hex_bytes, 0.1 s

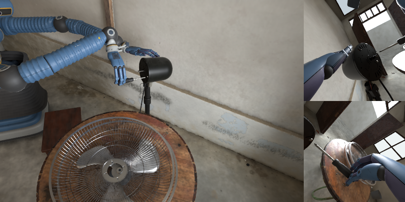R -138 753 847, -3 97 -24, 44 -20 -87, 20, tips 14 28 144, 25 63 143, 7 63 144, -10 53 138. L -20 808 1046, 48 68 -55, -75 65 15, 19, tips 62 -120 84, 33 -153 119, -16 -155 126, -23 -143 125. Camera 1616, 3 73 68, 100 -5 0

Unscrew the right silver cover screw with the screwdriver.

80680980EA9D82F7E8F5A800800800800800800800800800800800800802800801800800800F8A800800800800800800800800800800800800
